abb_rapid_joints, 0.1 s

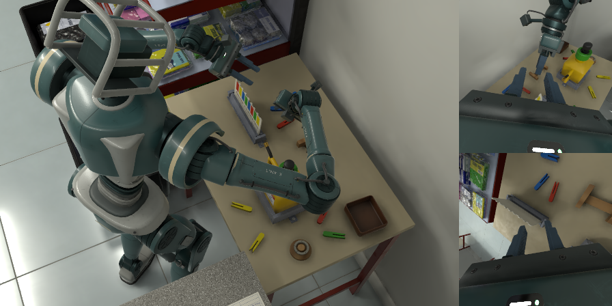R joints 59 69 -69 109 -90 57 28, 463 -248 206, 26 44 -86, 17 -90 -41, 36. L joints 55 17 -61 108 -121 52 -17, 438 -138 326, 25 -85 -46, -95 -11 -30, 36. Torso joints 457. Base. Camera -467 -661 1596, 43 29 -86, 57 -82 1
T_ROB_R: MoveAbsJ [59.1,69.1,-69.4,109.4,-90.5,56.8,28.1], vmax, fine, tool0;
T_ROB_R: g_MoveTo 35.7;
T_ROB_L: MoveAbsJ [54.9,17.1,-60.6,108.2,-121.3,52.1,-17.5], vmax, fine, tool0;
T_ROB_L: g_MoveTo 36.4;
Set_torso [457.1];
Set_base [0.0,0.0,0.0];

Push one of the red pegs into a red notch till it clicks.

T_ROB_R: MoveAbsJ [60.7,62.2,-73.7,105.5,-102.1,59.2,42.1], vmax, fine, tool0;
T_ROB_L: MoveAbsJ [52.7,16.3,-58.9,112.1,-128.9,51.2,-10.5], vmax, fine, tool0;
Set_base [-0.2,0.1,0.0];
